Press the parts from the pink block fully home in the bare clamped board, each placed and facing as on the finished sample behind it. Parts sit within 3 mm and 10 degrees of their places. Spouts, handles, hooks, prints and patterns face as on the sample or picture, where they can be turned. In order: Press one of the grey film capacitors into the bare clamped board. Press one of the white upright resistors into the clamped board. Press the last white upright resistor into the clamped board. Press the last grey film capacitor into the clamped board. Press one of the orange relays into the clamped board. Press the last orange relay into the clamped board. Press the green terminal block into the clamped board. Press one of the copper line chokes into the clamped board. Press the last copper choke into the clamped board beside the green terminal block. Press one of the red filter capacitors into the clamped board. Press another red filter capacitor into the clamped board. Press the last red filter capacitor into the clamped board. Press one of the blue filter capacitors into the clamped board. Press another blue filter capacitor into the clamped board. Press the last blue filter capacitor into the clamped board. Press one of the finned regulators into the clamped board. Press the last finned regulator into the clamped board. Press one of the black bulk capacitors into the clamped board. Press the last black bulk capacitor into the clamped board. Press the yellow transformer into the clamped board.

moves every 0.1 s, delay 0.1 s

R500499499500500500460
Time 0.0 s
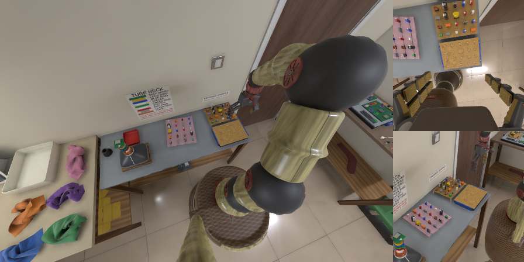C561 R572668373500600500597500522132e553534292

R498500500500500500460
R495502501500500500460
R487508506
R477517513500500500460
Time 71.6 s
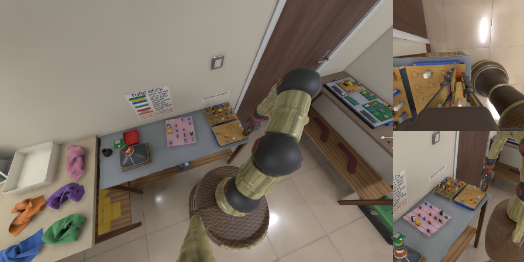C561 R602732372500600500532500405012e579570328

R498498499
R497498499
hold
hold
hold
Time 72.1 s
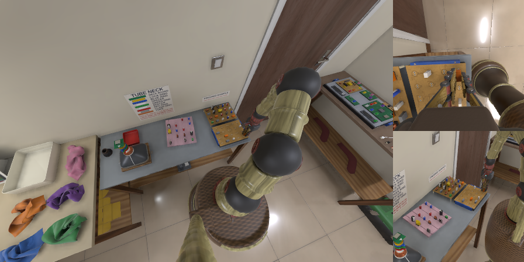C561 R601732372500600500532500405012e579570328

R500501499
R499503499
R499504499
R499504499
R499505498
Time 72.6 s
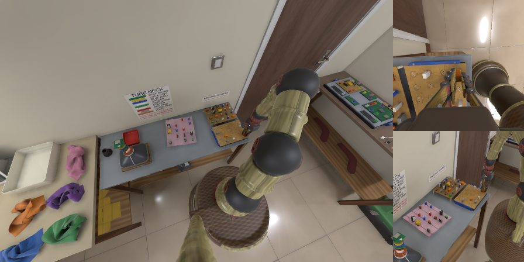C561 R601734372500600500532500405012e579572329

R499506498
R498509498
R498512497
R498515497
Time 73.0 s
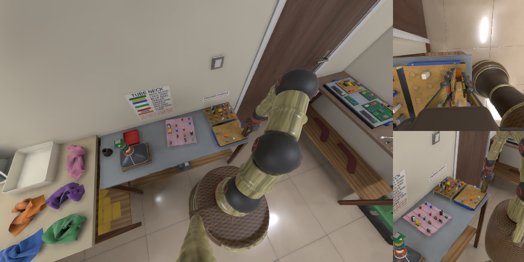C561 R602735373500600500532500405012e580573331

R498517496
hold
Re506508509
hold
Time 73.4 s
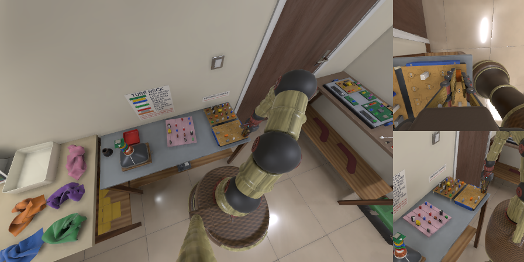C561 R602736374501600500532500405012e580574332

hold
R499507497
R499502498
R499499499
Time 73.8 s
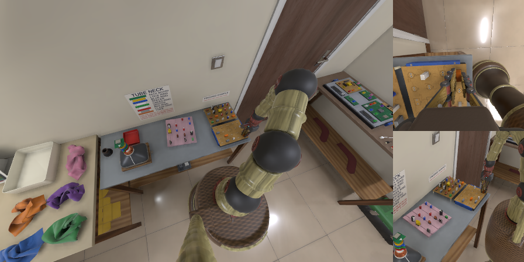C561 R602736373501600500532500405012e580573332

R499497499
hold
hold
R499497499500500501510
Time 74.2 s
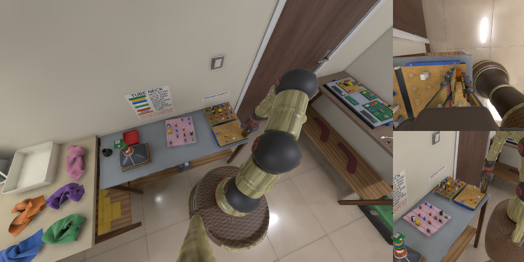C561 R601736372501600500532500405012e580573330

R499498499
hold
hold
hold
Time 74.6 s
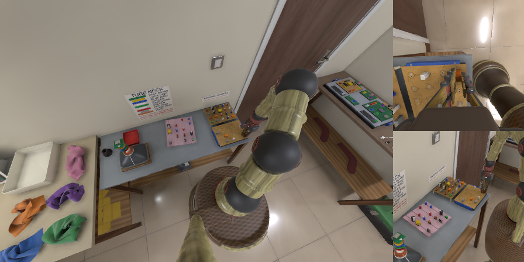C561 R601736372500600500532500405014e580573330

hold
hold
hold
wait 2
R499492499
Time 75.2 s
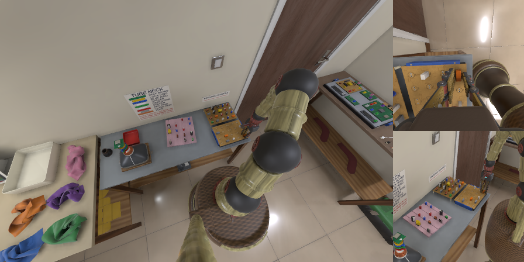C561 R601736372500600500532500405022e580573330

R499484499500499500500
R495473499500496500500
R487468497500491500500
R473475498500486499500
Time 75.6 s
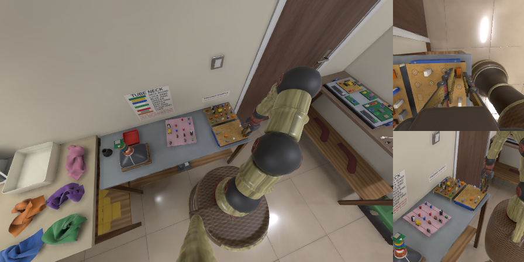C561 R600730372500600500534500406022e578568327

R457488496500482500500
R447497496500480500500
R444499496500480500500
R442499495500480501500
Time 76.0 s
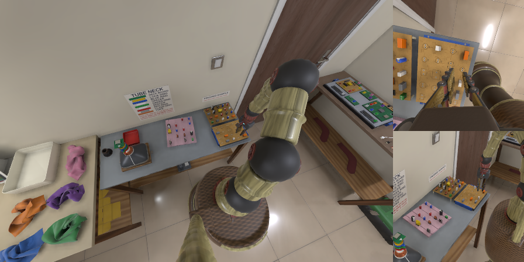C561 R584724372501600500556500417022e567562325

R442498495500480501500
R442498495500480501500
R442499495500480501500
R442499495500481501500
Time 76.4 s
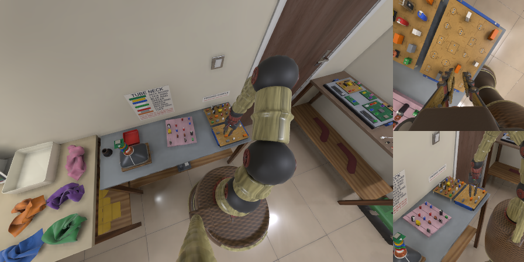C561 R560724370501600500578499438022e553560325

R442499495500481501500
R442499495500480501500
R442499495500480501500
R442499496500480502500
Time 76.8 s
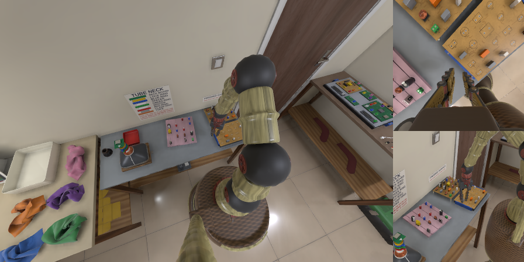C561 R536724368501600500593499463022e539559324

R442499497500480502500
R443499496500480501500
R445499495500480501500
R454503496500481502500
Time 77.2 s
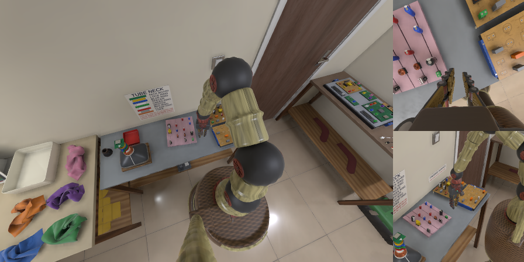C561 R511724367501600500600499492022e524560323

R466509497500483502500
R482513499499488501500e484513512
R493512500500494501500e491512512
R499507500
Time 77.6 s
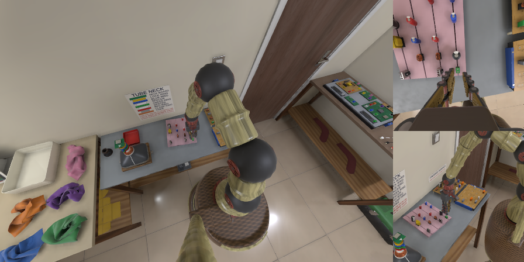C561 R496728366501600500599499516022e515564324

hold
hold
hold
hold
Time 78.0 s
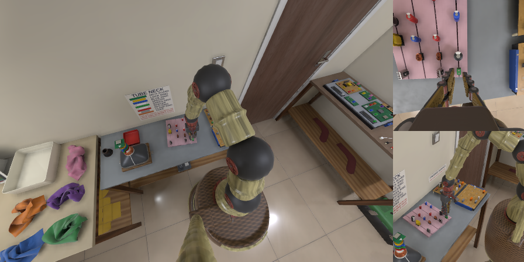C561 R496730366500600500598500518022e514566325

hold
R502499500
hold
hold
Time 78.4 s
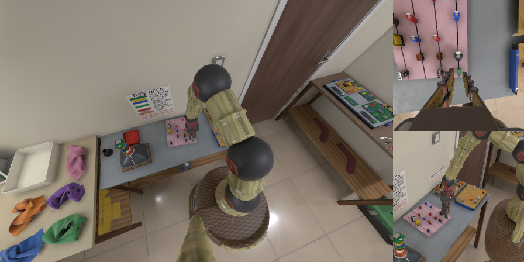C561 R496730366500600500598500518022e514566325

hold
R502503499
R502507499
R501512499
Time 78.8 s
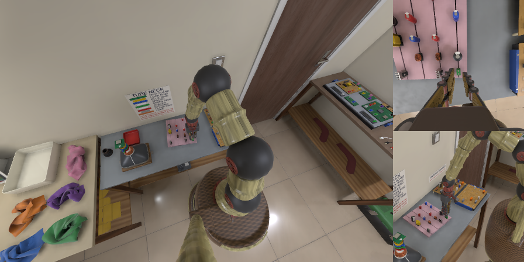C561 R496732366500600500598500518022e514566326

R501515500
R501515499
R501510499500500500478
R501505499
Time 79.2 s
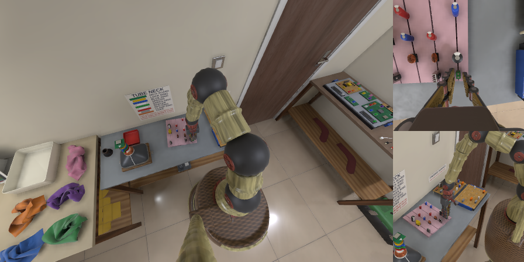C561 R496738366500600500598500518022e513571329

R501503499
hold
R501499499
hold
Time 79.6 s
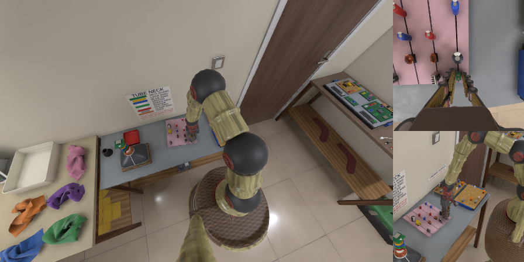C561 R496740366500600500598500518015e512573330

hold
hold
hold
hold
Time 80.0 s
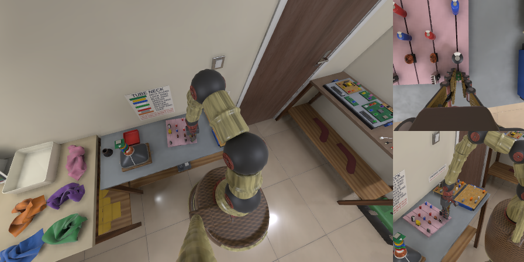C561 R496740366500600500598500518012e512573330

hold
hold
R501498499
hold
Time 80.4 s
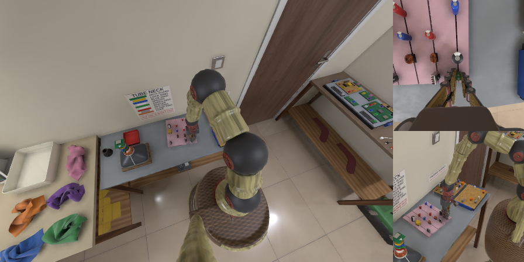C561 R496740366500600500598500518012e512573330

hold
R501493499
R501486499
R501473499
R503463499500501500500
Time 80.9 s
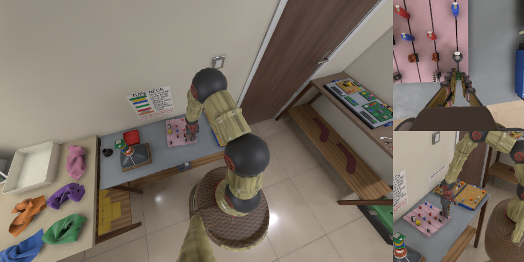C561 R496736365500600500598500518012e513571328

R508463499500506500500
R516472497499511500500
R528485496499519500500
R538494496500526500500
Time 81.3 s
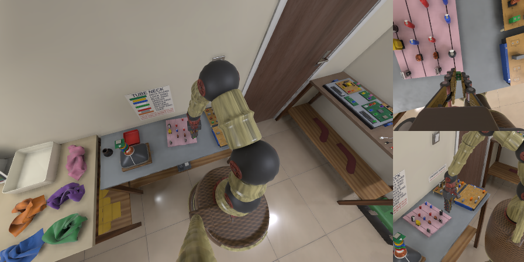C561 R501723365500600500600500506012e518561322

R545499493500530500500
R547498492500531500500
R548498492500531499500
R548499492500531499500
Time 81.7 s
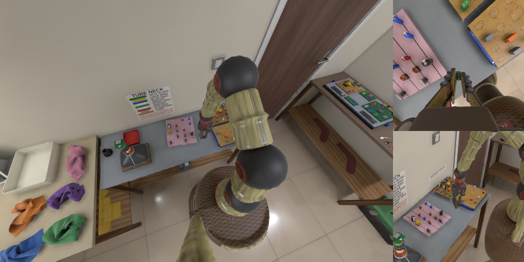C561 R519722362499600500593501462012e528558321

R548499493500531499500
R548499493500531499500
R548499492500531499500
R546500492500530499500
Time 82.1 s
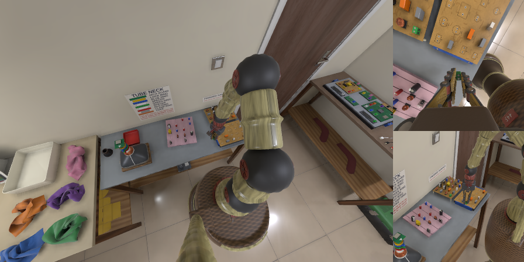C561 R539723359499600500566500425012e540556320

R539501494500527499500
R530505495500521499500
R517515497500513499500
R507524499500506499500
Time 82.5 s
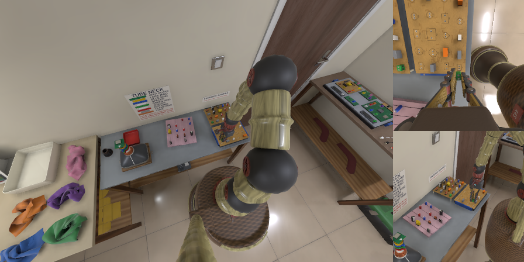C561 R554725357499600500535500406012e550557320

R502522500
R500513499
R500504499
hold
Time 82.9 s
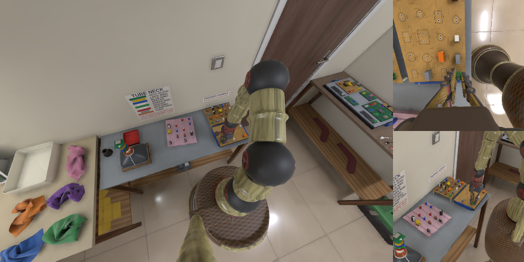C561 R555733356500600500532500405012e552563326

hold
hold
hold
hold
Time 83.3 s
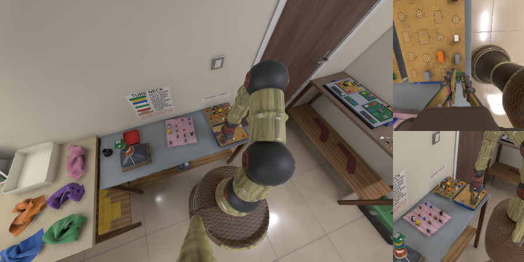C561 R555733357500600500532500405012e552564327

R499499499
hold
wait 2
R500501499
R499503499
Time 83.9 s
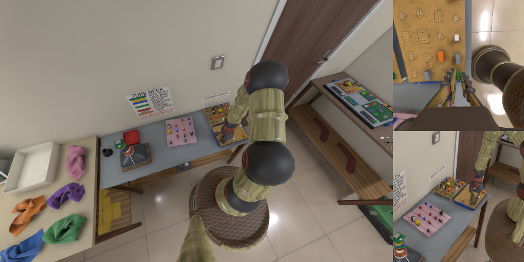C561 R555733357500600500532500405012e552564327

R499504499
R500504499
R500505499
R500507498
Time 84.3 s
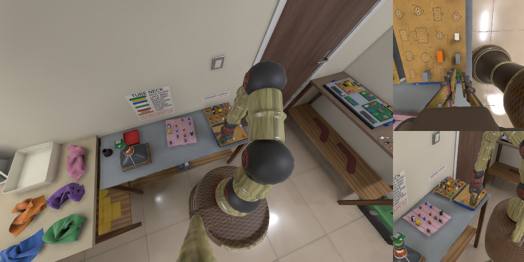C561 R554735357500600500532500405012e552565328

R500509497
R500511497
R500513496
R500514496
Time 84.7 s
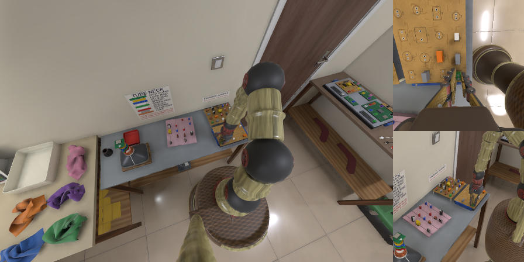C561 R555737358500600501532500405012e552567330

hold
hold
R500507497
R500502498
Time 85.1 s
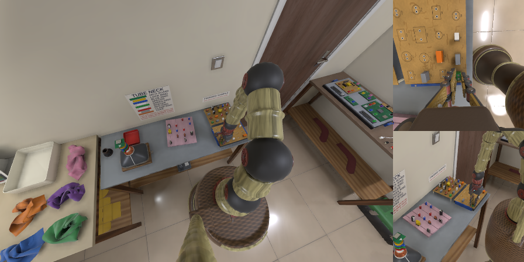C561 R555737358500600500532500405012e552567331

R500500498
R500498499
R500497499
hold
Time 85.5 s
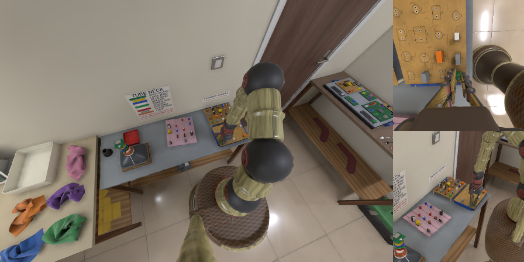C561 R554737357500600500532500405012e551567329

hold
R500498499500500500510
hold
hold
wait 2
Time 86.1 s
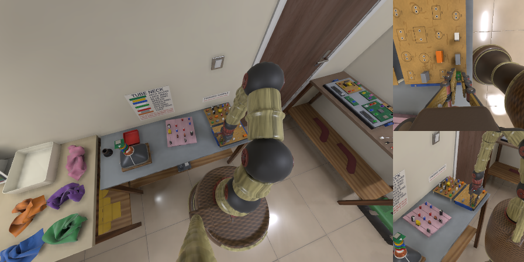C561 R554737357500600500532500405012e551567329

R500499499
hold
hold
hold
hold
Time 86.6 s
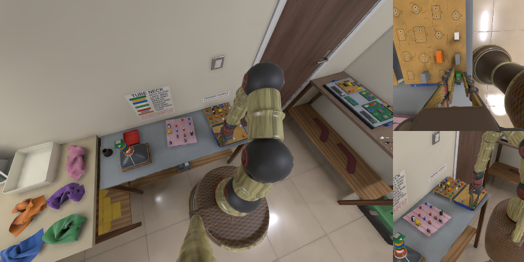C561 R554737357500600500532500405022e551567329

R500492499
R499484499
R496474500500499500500
R490469501500496500500
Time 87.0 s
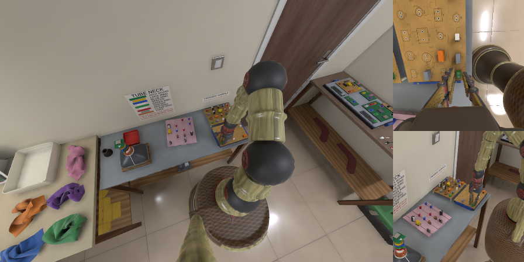C561 R554733357500600500532500405022e551564327

R476475506500488500500
R462487508500481500503
R452496511499475500500
R447499513499471500500
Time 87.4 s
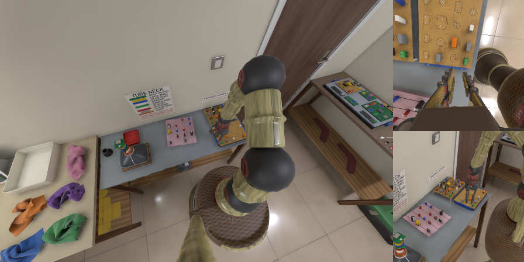C561 R542725360501600500551500414022e544558322

R445499513500470501500
R445499512500470501500
R446499512500469501500
R446499512500469502500
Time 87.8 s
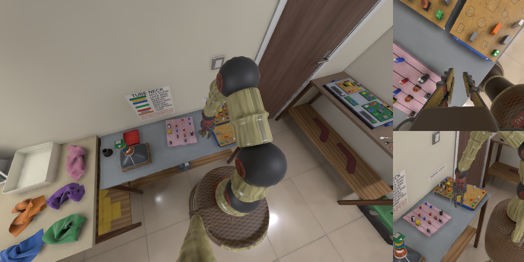C561 R519725366502600499583498444025e530559323

R446499513500470502500
R446499513500470501500
R447499513500470501500
R449500512500472501500
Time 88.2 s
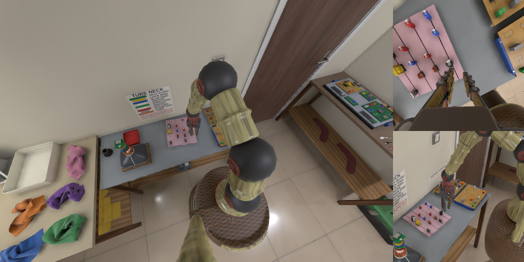C561 R496725372501600500599499486025e517563324

R458504510500477502500
R469509507500484502500
R484512503500491501500
R495511501
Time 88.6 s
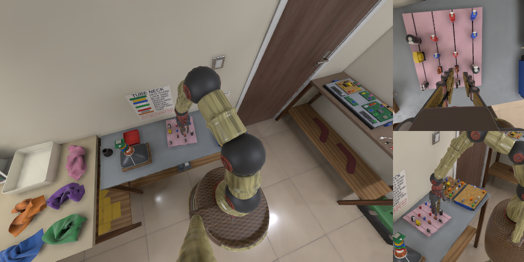C561 R480728376501600499599499516025e508568326

R500506500
hold
hold
hold
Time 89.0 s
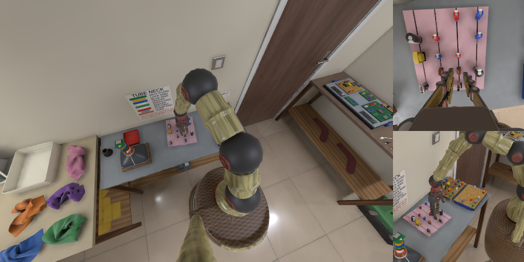C561 R479730376501600500598500517025e506571328

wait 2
R502499499
hold
R502498499
hold
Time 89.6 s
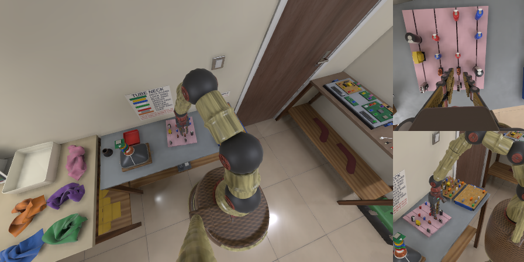C561 R479730376500600500598500517025e506571328

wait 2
R501503500
R501508500
R501513499
R501514499
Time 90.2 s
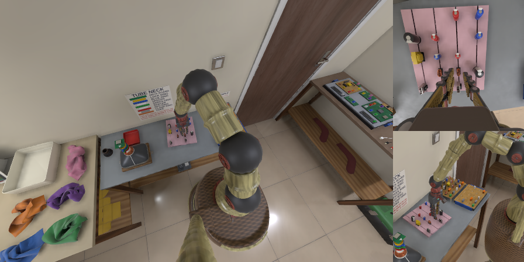C561 R479732376500600500598500517025e505573329

R501513499
R501510500501500501475
R501506500
R501503499
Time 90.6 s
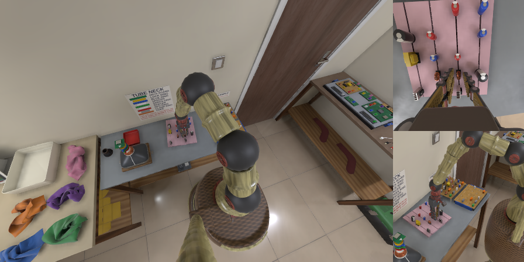C561 R479739376500600500598500517025e504577331

R501500499500500500500
hold
R501498500
hold
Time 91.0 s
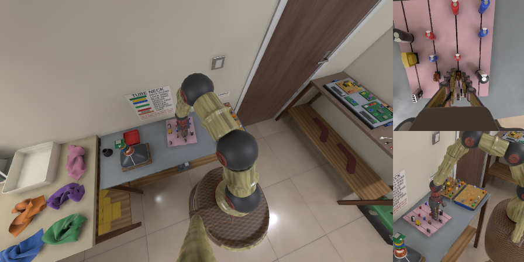C561 R479740376500600500598500517011e504578332

hold
R501494499
R501486499
R501473499
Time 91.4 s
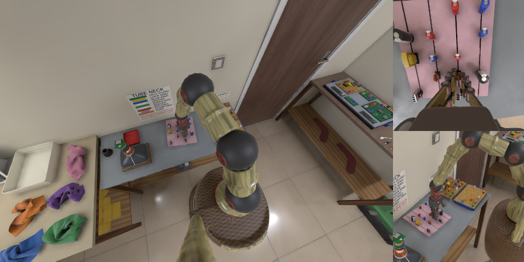C561 R479739376500600500598500517010e504578331

R503462500500501500500
R510463501500505500500
R519472503499511500500
R532485506499519500500
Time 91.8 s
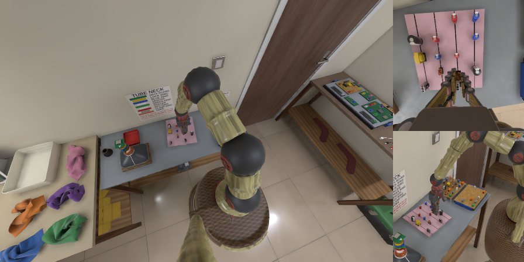C561 R481726376500600501599500514009e508568326

R543494509500526499500
R550498510500530499500
R551499510500531500500
R551499510500531500500
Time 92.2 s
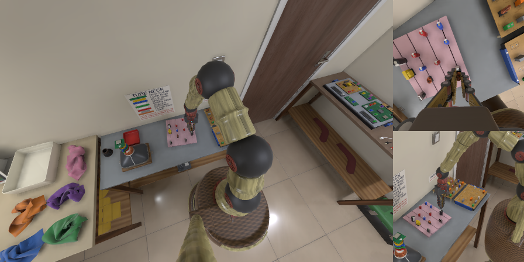C561 R497723380500600500598500479009e518564327

R552498509500531499500
R552498510500531499500
R552499510500531499500
R551499510500531499500
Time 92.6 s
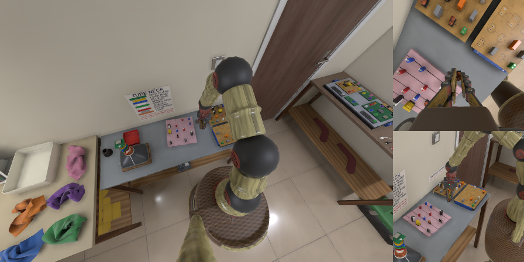C561 R519723384499600499578500437009e530564330

R550499510501530499500
R544501509501526499500
R535505507500521499500
R520515504500514499500
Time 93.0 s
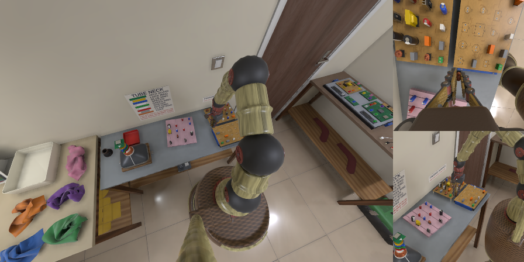C561 R539723388499600500544500410009e542565333

R508523501500506499500
R502521500
R500513500
R500505499501500500500
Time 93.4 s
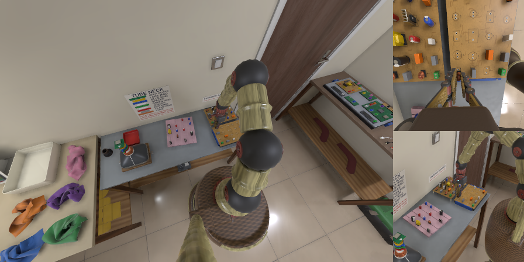C561 R545731389500600499532499405009e545571337

hold
hold
hold
hold
